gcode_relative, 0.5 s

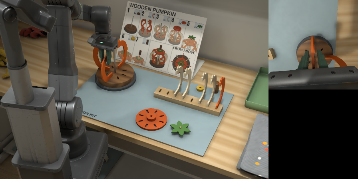R 464 -52 158, 0 -1 -100, 27 96 -1, 22. Camera -962 -487 1137, 77 17 -61, 20 -98 -2

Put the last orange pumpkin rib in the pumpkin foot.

G91 G1 X1.3 Y-0.9 Z31.3 A0.0 B0.0 C-2.0 S24.4
